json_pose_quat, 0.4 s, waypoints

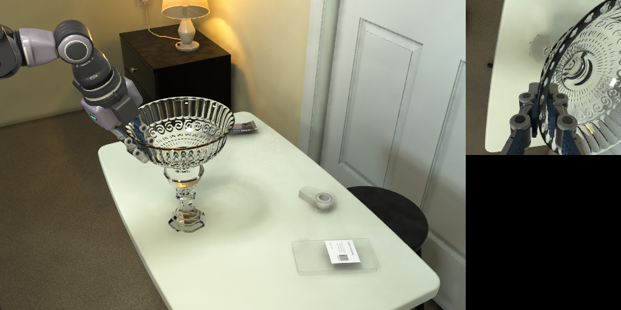R 355 -3 885, 37 10 -92, 89 26 38, 7. Camera 165 -710 1344, 39 74 -55, 89 -46 0
{"arm": {"position": [0.355, -0.003, 0.885], "rotation": [0.120, 0.590, 0.784, 0.154], "gripper": 0.007}}

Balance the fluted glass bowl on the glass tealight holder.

{"arm": {"position": [0.356, -0.002, 0.875], "rotation": [0.123, 0.589, 0.783, 0.160], "gripper": 0.000}}
